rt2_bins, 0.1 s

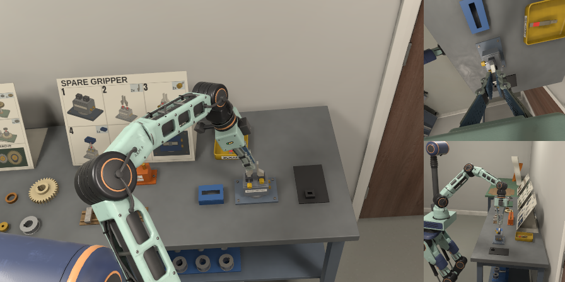R 558 -75 1012, 4 -29 -96, 99 11 0, 10. Camera -206 -157 2002, 64 15 -75, 11 -99 -10

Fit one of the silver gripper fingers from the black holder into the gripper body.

0 128 128 126 128 128 128 255
